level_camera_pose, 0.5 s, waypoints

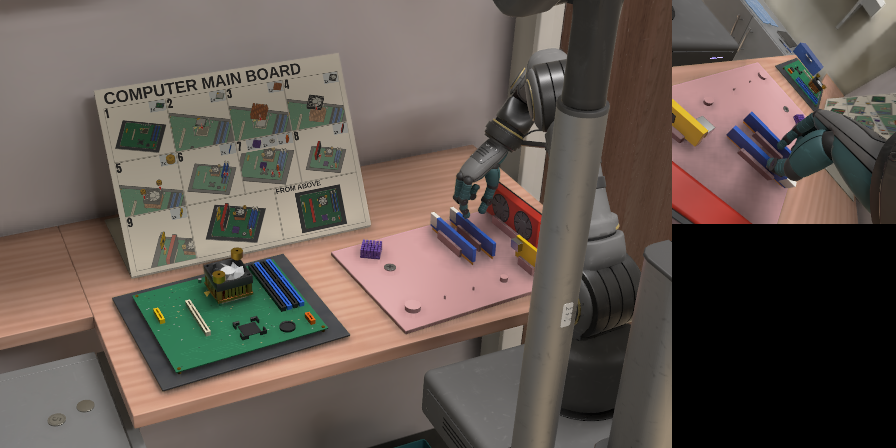R 238 893 1502, 0 100 -1, -88 -1 -47, 9, tips 13 25 104, 13 55 106, 5 37 62. Base. Camera 1831, 1 52 85, 100 -1 0
R560723626500600499412499453009t500500500i500500500m500500500 B500500500

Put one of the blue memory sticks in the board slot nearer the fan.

R559730625499600500412500453009i501500500
